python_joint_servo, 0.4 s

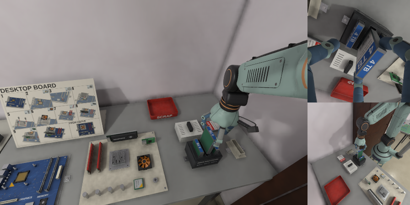R joints 22 -6 121 4 56 -111, 308 -128 177, -1 -1 -100, 7 100 -1, 73, tips 0 -43 147, 40 22 147, -40 22 147. Torso joints 176. Base. Camera 60 189 633, 72 -19 -67, -25 -97 0
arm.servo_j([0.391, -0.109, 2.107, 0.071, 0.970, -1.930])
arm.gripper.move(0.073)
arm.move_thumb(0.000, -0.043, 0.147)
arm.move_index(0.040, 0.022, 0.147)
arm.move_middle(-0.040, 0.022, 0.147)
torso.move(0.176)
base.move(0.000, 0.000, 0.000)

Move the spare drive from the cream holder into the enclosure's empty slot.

arm.servo_j([0.375, -0.083, 2.152, 0.056, 0.889, -1.916])
arm.gripper.move(0.059)
arm.move_index(0.014, 0.018, 0.141)
arm.move_middle(-0.014, 0.019, 0.141)
